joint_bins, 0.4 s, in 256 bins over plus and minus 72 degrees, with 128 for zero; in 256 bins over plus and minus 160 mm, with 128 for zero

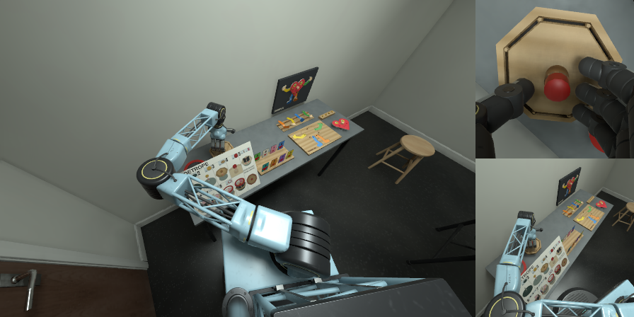R joints -63 88 -85 97 89 84 163, 735 206 108, 2 0 -100, -96 29 -2, 46, tips 0 -35 176, 30 34 178, 0 34 178, -30 34 178. Torso joints 557. Camera 13 193 919, 59 -8 -81, -14 -99 0

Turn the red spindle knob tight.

128 127 129 128 127 127 71 77 128 128 128 128 128 128 128 128 128 128 128 128 128
